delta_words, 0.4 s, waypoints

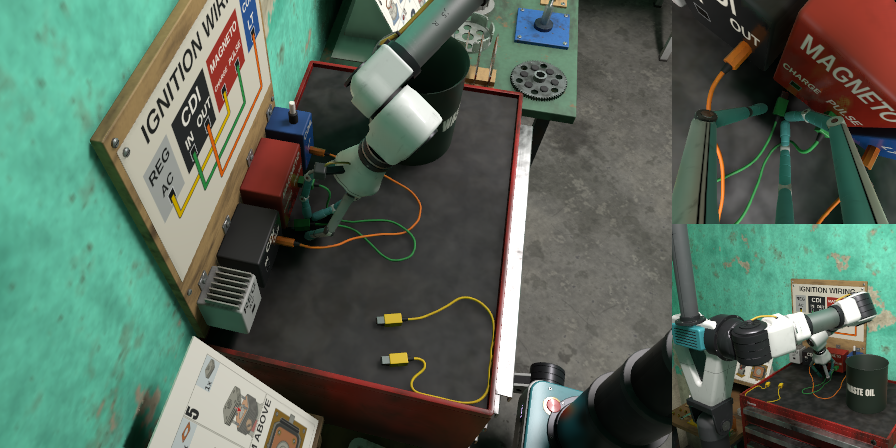R -55 843 577, -50 86 5, 10 0 99, 22, tips 0 -36 199, 7 4 199, -6 6 199. Camera 857, -1 83 55, 100 1 0

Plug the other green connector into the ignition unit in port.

R left 7 down 3 away 3 tipaway 0 open 8t500500500i500500500m486496503
